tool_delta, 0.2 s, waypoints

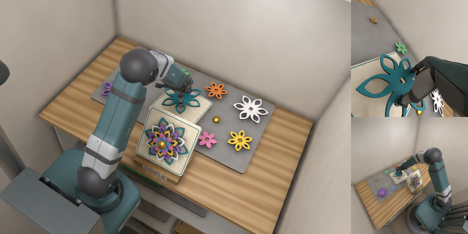R 117 1113 924, 10 99 -6, 37 2 93, 56, tips 15 -2 124, 15 94 127, 7 45 62. Base. Camera 1209, 5 81 59, 100 -7 0

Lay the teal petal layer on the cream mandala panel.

R500501501500500500485t500510502i500496500m500500501 B500500501
